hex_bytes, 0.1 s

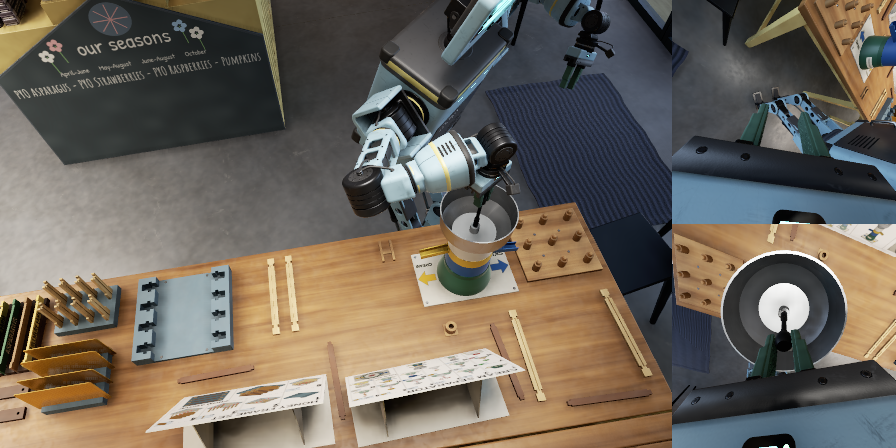R 287 1084 788, 0 100 0, -76 -1 -65, 21. L 693 1252 1377, -31 83 -46, -74 -52 -42, 42. Base. Camera 1469, -7 83 56, 100 8 0

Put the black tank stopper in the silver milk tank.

8007FE827800800800DA78008008008008008009DB800800800
